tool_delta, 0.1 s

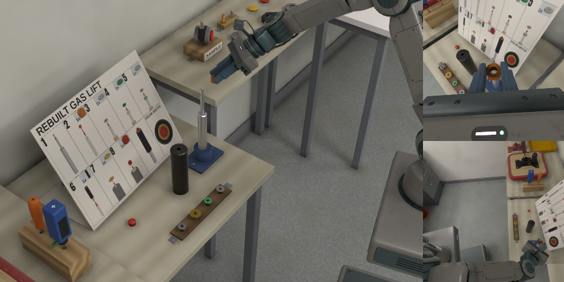R 14 1039 1436, -78 61 -17, -23 -1 97, 24. Camera 1355, 0 67 74, 100 0 0

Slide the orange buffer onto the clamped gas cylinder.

R508499517500500500491
